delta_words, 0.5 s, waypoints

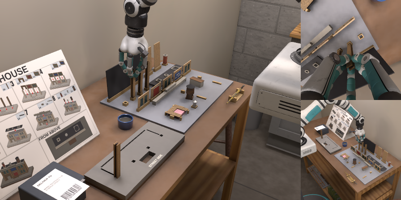R -42 566 1198, -4 100 2, -85 -4 53, 8, tips 0 -12 147, 12 -2 147, 6 10 146, -7 11 146, -13 -3 146. Base. Camera 690, 2 49 87, 100 -4 0

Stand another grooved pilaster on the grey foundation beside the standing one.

R up 22 tipaway 0 close 8t500518489i476504484m489481485r512481486l522504485 B500500500
